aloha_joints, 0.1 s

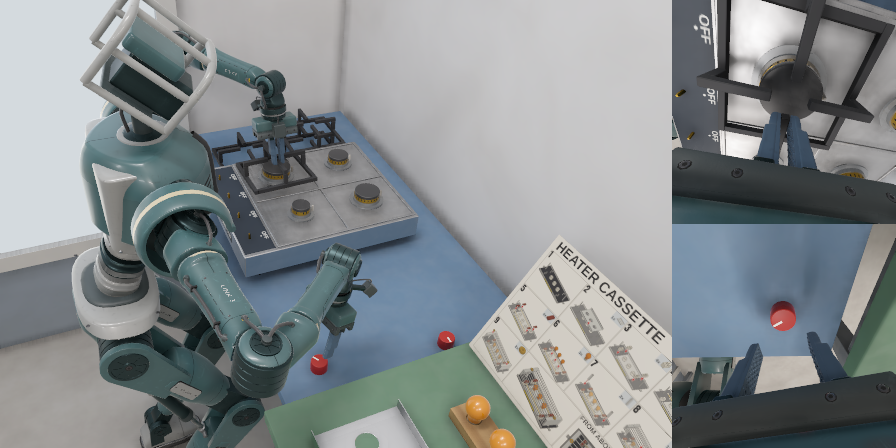R joints 60 85 -70 130 -92 94 30, 273 -350 83, -21 -5 -98, 25 -97 -1, 54. L joints 109 64 -106 121 -78 77 -35, 390 226 158, 3 -18 -98, 100 0 3, 10. Torso joints 341. Base. Camera -85 -1105 1066, 35 70 -62, 91 -41 6
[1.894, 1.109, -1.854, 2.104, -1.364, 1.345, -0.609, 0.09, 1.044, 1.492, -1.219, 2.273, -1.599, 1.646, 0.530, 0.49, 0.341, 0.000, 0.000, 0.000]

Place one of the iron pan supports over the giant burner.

[1.885, 1.053, -1.872, 2.094, -1.397, 1.374, -0.564, 0.00, 1.044, 1.493, -1.219, 2.276, -1.600, 1.646, 0.532, 0.49, 0.342, 0.000, 0.000, 0.000]
